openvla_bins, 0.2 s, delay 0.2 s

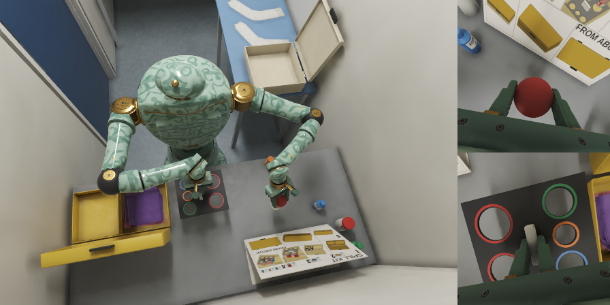R -125 171 1150, -1 59 81, -97 18 -14, 13. L 227 214 1161, 19 72 66, -87 44 -23, 55. Base. Camera 1304, 7 -37 -93

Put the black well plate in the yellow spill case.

128 128 128 128 128 128 0 128 128 128 128 128 128 104 124 131 103
